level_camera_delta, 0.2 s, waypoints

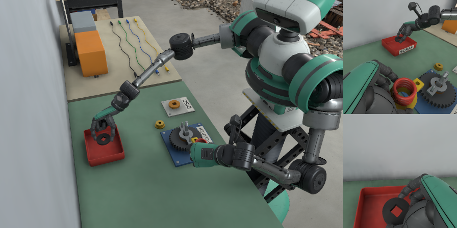R -268 806 802, -3 87 -49, -99 2 10, 34, tips 16 12 124, 16 77 125, 7 45 63, -10 43 56, -22 42 51. L 104 710 653, 4 74 67, 100 -1 -6, 30, tips 16 -15 124, 15 -76 125, 7 -45 63, -10 -43 56, -22 -41 51. Base. Camera 869, 1 65 76, 100 -1 0

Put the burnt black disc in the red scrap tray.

R501519500500501500485t501515498i502485498m500500500r500500500l500500500 L500499500500500500485t503476495i503524494m500500500r500500500l500500500 B500500500
